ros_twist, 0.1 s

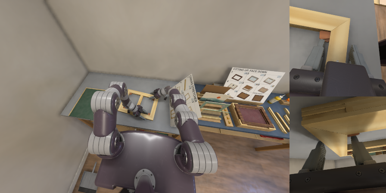R 604 34 22, 10 70 -71, -99 13 -1, 56. L 368 62 23, -10 -70 -70, -99 14 0, 56. Base. Camera 15 11 880, 55 8 -83, 15 -99 0

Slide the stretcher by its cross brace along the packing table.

right_twist: {linear: {x: -0.001, y: 0.002, z: 0.022}, angular: {x: 0.00, y: 0.00, z: 0.00}}
right_gripper: {position: 0.056}
left_twist: {linear: {x: -0.002, y: -0.005, z: 0.017}, angular: {x: 0.00, y: 0.04, z: 0.00}}
left_gripper: {position: 0.056}
cmd_vel: {linear: {x: 0.000, y: 0.000}, angular: {z: 0.00}}
